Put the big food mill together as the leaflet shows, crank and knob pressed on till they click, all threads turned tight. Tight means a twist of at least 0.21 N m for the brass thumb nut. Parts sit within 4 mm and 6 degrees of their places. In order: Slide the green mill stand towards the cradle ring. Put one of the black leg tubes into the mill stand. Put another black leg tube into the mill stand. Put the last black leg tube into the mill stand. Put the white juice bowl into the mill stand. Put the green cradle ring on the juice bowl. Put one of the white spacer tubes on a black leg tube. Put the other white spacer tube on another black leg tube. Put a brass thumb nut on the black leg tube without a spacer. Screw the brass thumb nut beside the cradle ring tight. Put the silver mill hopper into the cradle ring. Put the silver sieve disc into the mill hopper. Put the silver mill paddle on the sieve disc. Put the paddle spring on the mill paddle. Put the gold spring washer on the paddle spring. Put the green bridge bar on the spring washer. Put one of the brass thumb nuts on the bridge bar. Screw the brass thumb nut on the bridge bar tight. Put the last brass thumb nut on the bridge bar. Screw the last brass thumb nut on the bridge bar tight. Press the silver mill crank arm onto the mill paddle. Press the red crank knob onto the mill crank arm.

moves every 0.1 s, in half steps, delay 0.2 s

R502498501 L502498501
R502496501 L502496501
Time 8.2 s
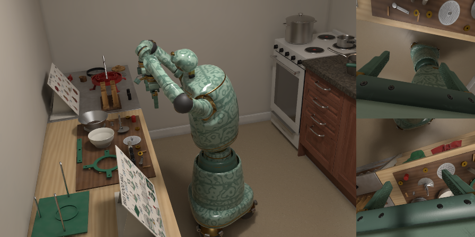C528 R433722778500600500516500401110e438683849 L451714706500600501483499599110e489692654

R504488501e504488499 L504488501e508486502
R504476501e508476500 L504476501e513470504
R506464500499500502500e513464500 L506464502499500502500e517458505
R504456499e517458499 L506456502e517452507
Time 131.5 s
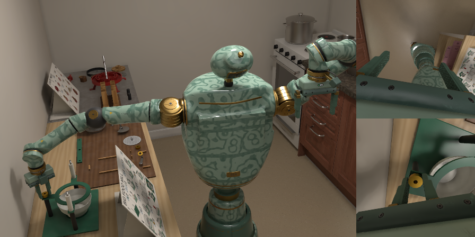C528 R333758581499600501574500568029e398679604 L601655541500600493401499490110e647623595

R500500500500614500500
R502500501500616500500
R502500501500616500500e498500506
R502500501500614500500
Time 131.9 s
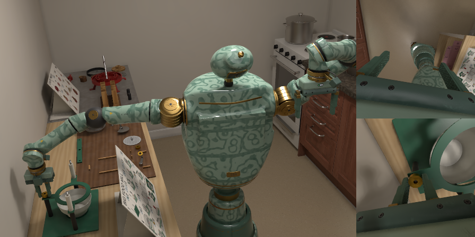C528 R333758581499600501599501511029e398679604 L601655541500600493401499490110e647623595

R502500501500614500500
R502500501500614500500
R502500501500600500510
R502500501500522500508
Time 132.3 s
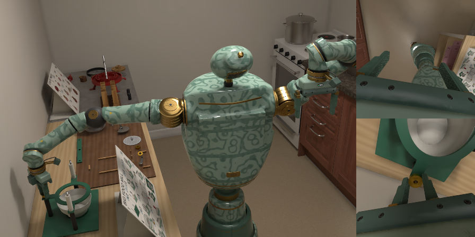C528 R333758581499600501574502433029e397678604 L601655541500600493401499490110e647623595

R502500501500438500500
R500498500500394500500
R500498500500386500500e498504506
R500500500500384500500
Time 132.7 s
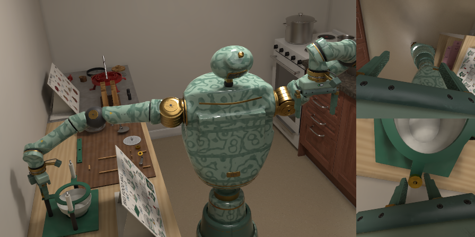C528 R333758581499600501568502426037e398678604 L601655541500600493401499490110e647623595

R499500502500384500500
R500498500500386500500
R500498500500386500500
R500500500500386500500
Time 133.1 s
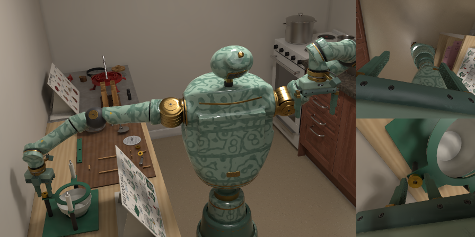C528 R333758581499600501600501502037e398679604 L601655541500600493401499490110e647623595

R500500500500400500480
R500500500500478500500
R500500500499562502500e500502508 Le500498500
R499500502499606502500
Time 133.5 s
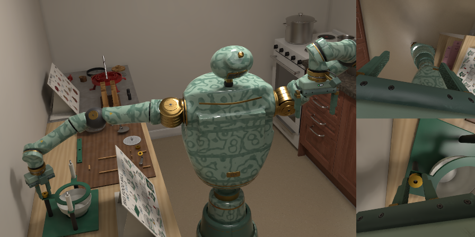C528 R333758581499600501574500568027e398679604 L601655541500600493401499490110e647623595

R499500502500616500500
R499500502500616500500
R502500501500616500500
R502500501500614500500
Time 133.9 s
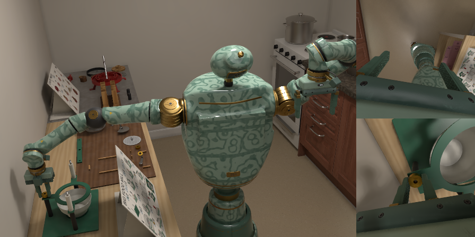C528 R333758581499600501600501500027e398679604 L601655541500600493401499490110e647623595

R502500501500614500500
R502500501500614500500
R502500501500606500500e499502504
R502500501500568500500
